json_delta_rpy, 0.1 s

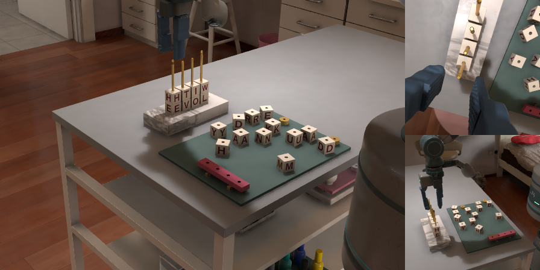R 701 88 201, 1 0 -100, -99 -12 -1, 36. Base. Camera -387 827 679, 70 -53 -47, -59 -81 2

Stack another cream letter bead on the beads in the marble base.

{"arm": {"position": {"x": -14.2, "y": -2.4, "z": 1.3}, "rotation": {"roll": -0.1, "pitch": 0.1, "yaw": -4.6}}}
